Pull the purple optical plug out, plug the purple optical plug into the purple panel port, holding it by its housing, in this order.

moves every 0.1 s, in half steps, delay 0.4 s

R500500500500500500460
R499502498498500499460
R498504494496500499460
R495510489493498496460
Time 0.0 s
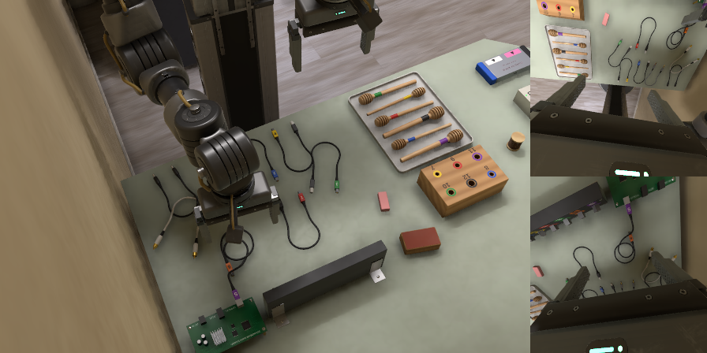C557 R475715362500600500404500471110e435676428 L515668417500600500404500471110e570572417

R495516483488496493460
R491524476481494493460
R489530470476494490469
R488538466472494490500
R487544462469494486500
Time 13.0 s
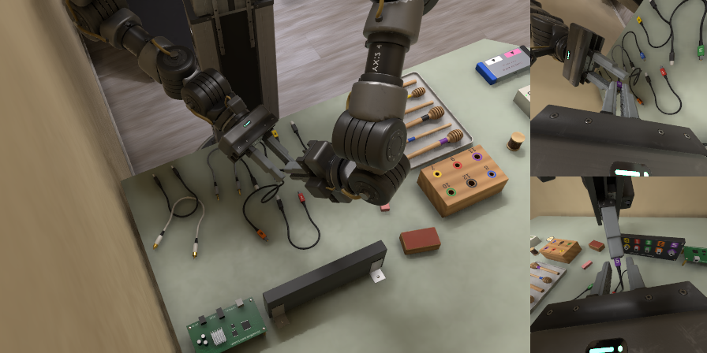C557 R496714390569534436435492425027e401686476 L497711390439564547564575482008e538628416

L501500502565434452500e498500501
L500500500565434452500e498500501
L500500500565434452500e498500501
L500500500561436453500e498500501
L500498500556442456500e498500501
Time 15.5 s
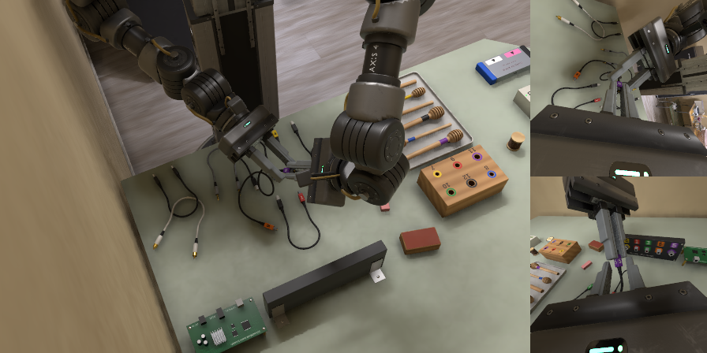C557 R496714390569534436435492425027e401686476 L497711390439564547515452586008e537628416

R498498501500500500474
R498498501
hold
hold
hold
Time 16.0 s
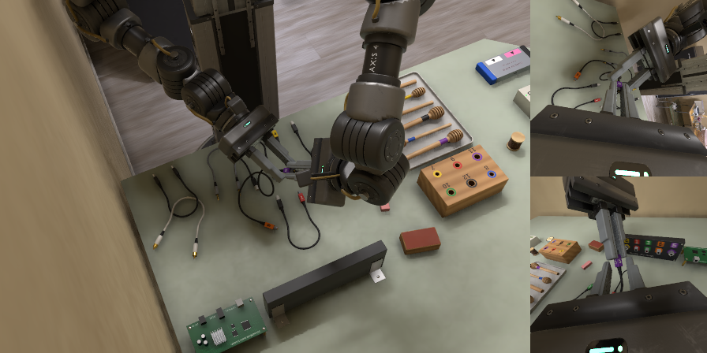C557 R496714390569534436435492425027e400685476 L497711389439564547515452586008e537628416

hold
hold
hold
L500500500500500500518
hold
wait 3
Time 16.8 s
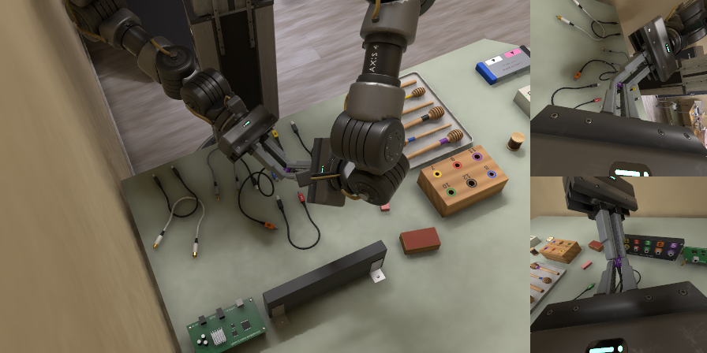C557 R496714390569534436435492425012e400685476 L497711390439564547515452586008e537628416

hold
L504496499
L509490495
L517478487500500500524
L525464480
R499502496502502501500 L534444475
R498506492505504503500 L538426472
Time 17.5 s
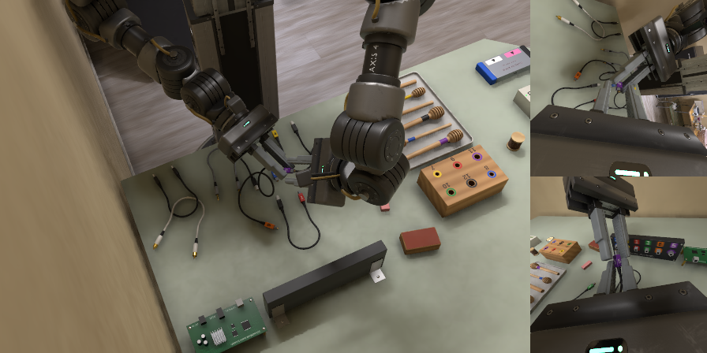C557 R496714390569534436435492425012e400685476 L497711389439564547515452586026e538627416

R495512483507506504500 L538420472
R490520472512510507500 L534420475
R484530459520514511500 L527432479
R479540450525518515500 L519452486
R477544444528520517500 L510474493
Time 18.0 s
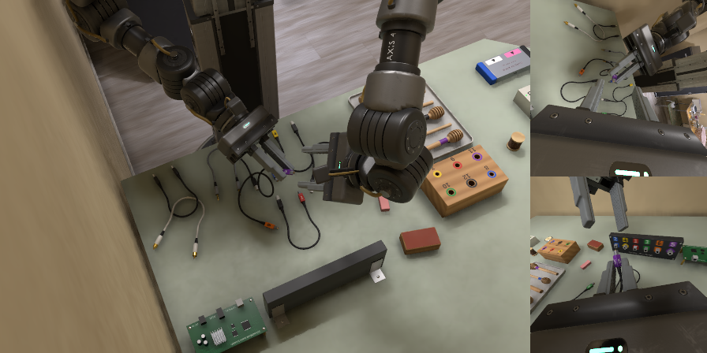C557 R496714389568536436434493425012e401686476 L504699384439564546515452586050e542619413

R477544444528520519500 L503490497
R477544442528520519500
R477544444528522519500
R475544445528522519500
R476542447528522517500
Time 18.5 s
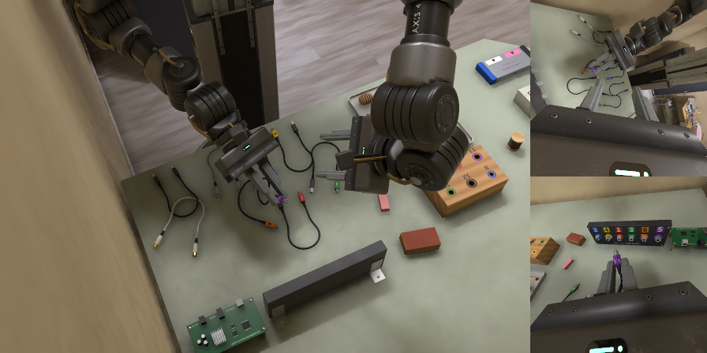C557 R491724376553556436424499435012e410687467 L511684379439564546515452586050e547608411

R479538450527520515500
R484534453525516513500
R489524457518512511500
R495516462513510509500
R502508470
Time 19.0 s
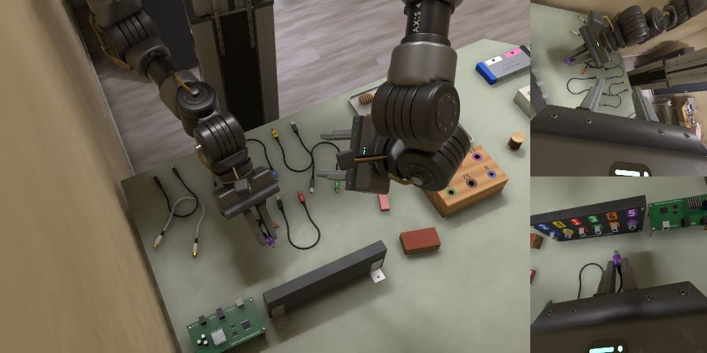C557 R485736362531578446413501451012e422685452 L510684379439564547515451586050e547608411

R506504479503502503500
R506500486
R503498491500500500500
hold
R499500498
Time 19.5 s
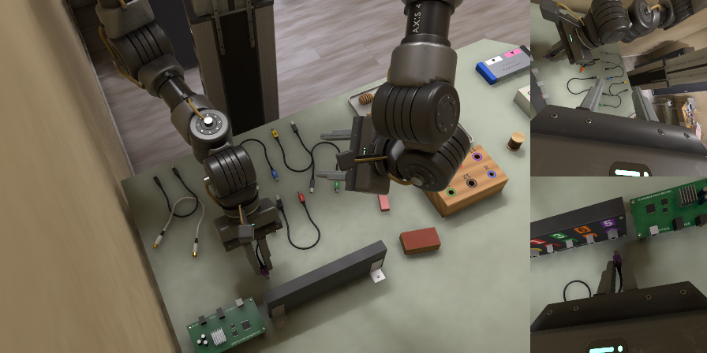C557 R483741352521586454409500459012e429682440 L510684379439564547515451586050e547608411

R500500500
hold
hold
hold
hold
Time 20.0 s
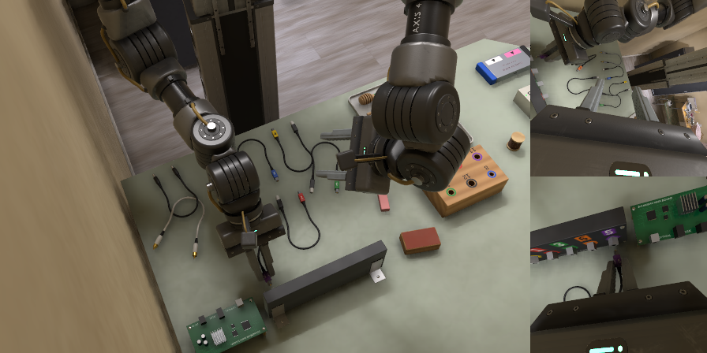C557 R484741350521586454409500459012e430681439 L510684379439564547515451586050e547608411

hold
hold
hold
hold
hold
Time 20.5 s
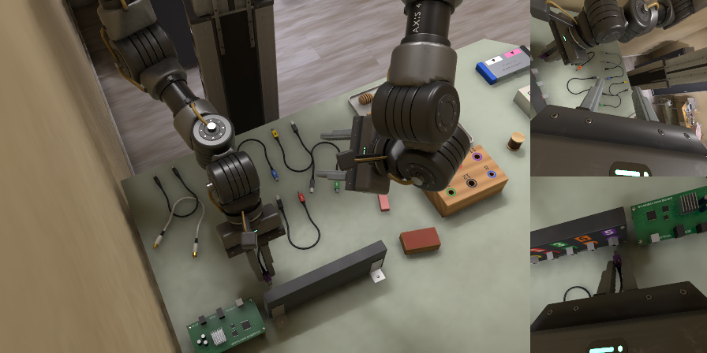C557 R484741350521586454409500459012e430681439 L510684379439564547515451586050e547608411

hold
hold
hold
hold
hold
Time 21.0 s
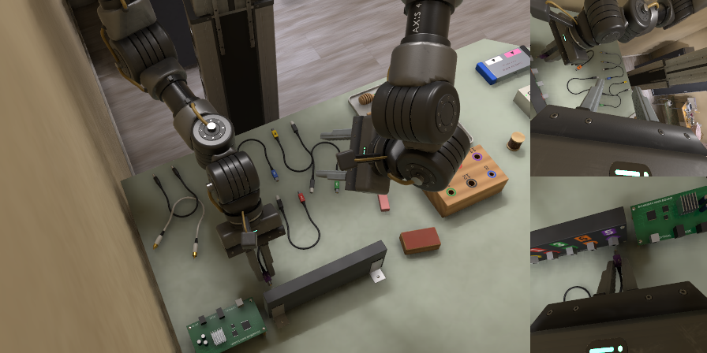C557 R484741350521586454409500459012e430681439 L510684379439564547515451586050e547608411

hold
hold
hold
hold
hold
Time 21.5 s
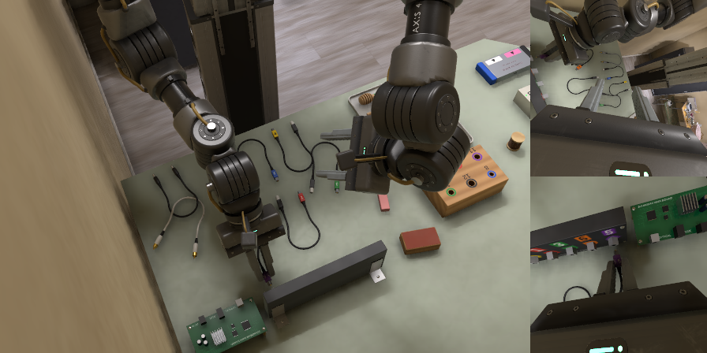C557 R484741350521586454409500459012e430681439 L510684379439564547515451586050e547608411

hold
R502500499
hold
R501502498
R501502496
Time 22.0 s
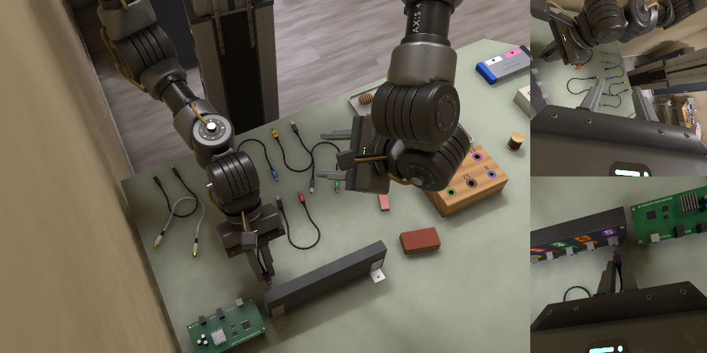C557 R484741350521586454409500459012e430681439 L510684379439564547515451586050e547608411

R503500495
R505500494
R504500493
R504500493
R503500491
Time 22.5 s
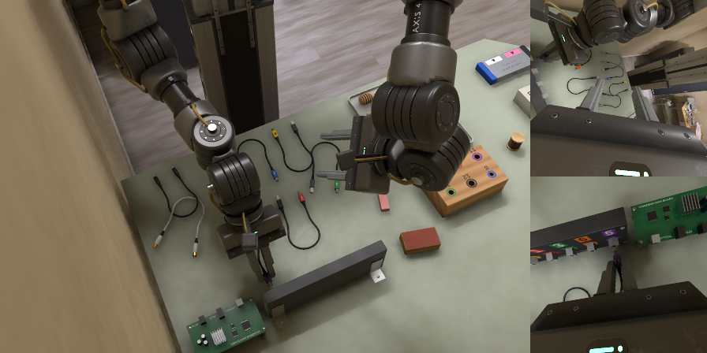C557 R484741350521586454409500459012e431681438 L510684379439564547515451586050e547608411

R505500490
R506500486
R508500483
R509500481
R510500478
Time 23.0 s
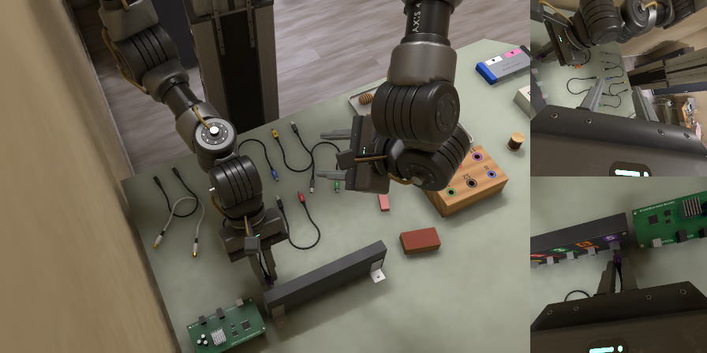C557 R485741348521586454409500459012e432680436 L510684379439564547515452586050e547608411

R510500478
R509500481
R509500481498500499500
L503502495
hold
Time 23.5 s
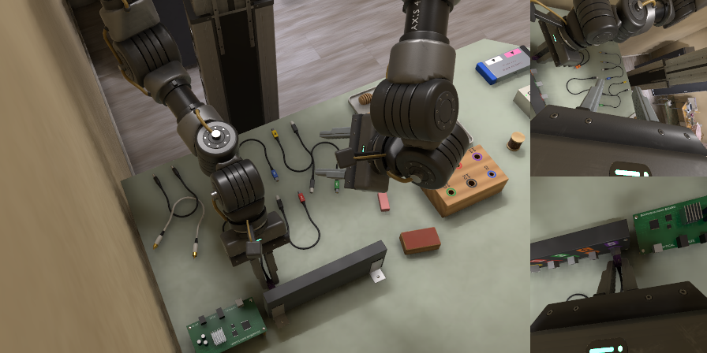C557 R486741346520587455409500459012e433679434 L510684380439564547515452586050e547608411

hold
hold
hold
hold
hold
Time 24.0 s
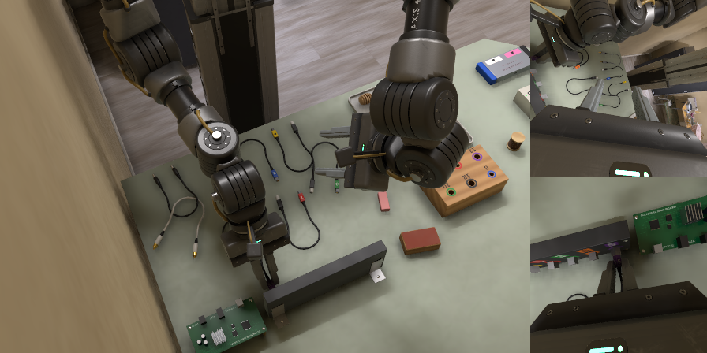C557 R486741346520588456409500459012e434678434 L510684380439564546515452586050e547608411

hold
R508500485
R505500488
R504500493
R503500495
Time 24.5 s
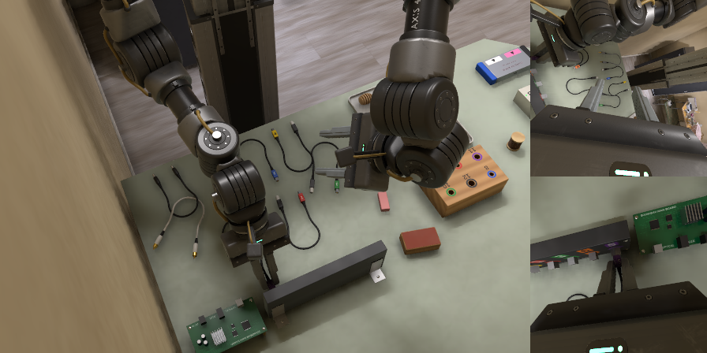C557 R486741346520587456409500459012e434678434 L510684380439564546515452586050e547608411

R502500499
R501500502
R499500502
hold
hold
